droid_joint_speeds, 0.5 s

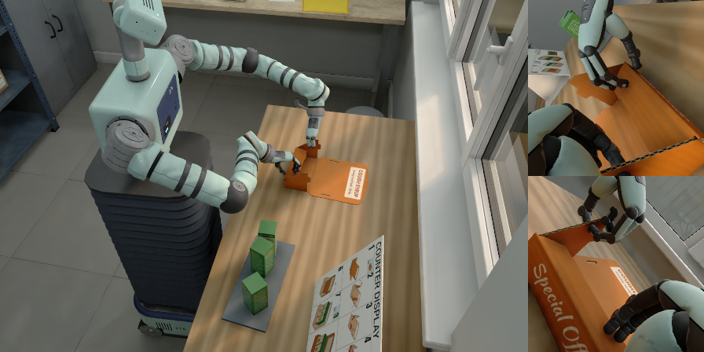R joints 64 16 -84 96 37 -92 118, 438 88 47, 22 6 -97, 95 24 22, 24, tips 13 21 104, 18 56 104, 3 59 105. L joints 50 49 -49 76 122 -77 -52, 512 201 66, 11 0 -99, 6 100 0, 0, tips 14 -26 91, 17 -37 88, 5 -38 55. Torso joints 323. Base. Camera 521 -1026 1161, -11 69 -71, 99 13 -2

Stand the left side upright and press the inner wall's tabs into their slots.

[-0.02, -0.11, 0.11, -0.20, 0.29, -0.10, -0.02, 0.63, 0.000, 0.003, -0.001, -0.001, -0.001, 0.000, 0.000, 0.000, 0.000, 0.00, 0.00, 0.00, 0.00, 0.00, 0.00, 0.00, 1.00, 0.000, 0.000, 0.000, 0.000, 0.000, 0.000, 0.000, 0.000, 0.000, 0.000, 0.000, 0.000, 0.000]
